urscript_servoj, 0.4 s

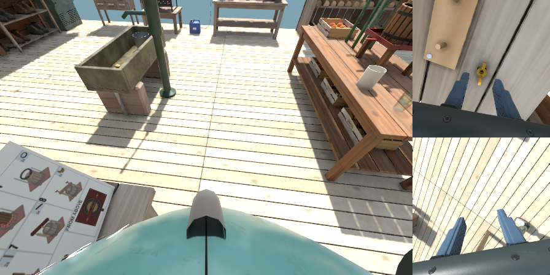R joints 142 104 -111 121 -91 102 74, 337 -460 343, 35 0 -94, -77 -57 -28, 52. L joints 70 82 -106 52 112 -61 -34, 314 701 54, 0 0 -100, -2 100 0, 40. Torso joints 415. Base. Head 0 49. Camera 108 0 580, 66 0 -75, 0 -100 0
servoj([2.4816, 1.8196, -1.9392, 2.1196, -1.5929, 1.7872, 1.2864]) # right
rq_move(134) # right
servoj([1.2247, 1.4267, -1.8549, 0.9085, 1.9462, -1.0567, -0.5866]) # left
rq_move(162) # left
set_torso([0.415])
set_base([0.000, 0.000, 0.0000])
set_head([0.0001, 0.8476])

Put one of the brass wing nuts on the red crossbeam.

servoj([1.1772, 1.3989, -1.8594, 0.8742, 1.9909, -1.0223, -0.6191]) # left
set_base([0.000, 0.000, 0.0002])
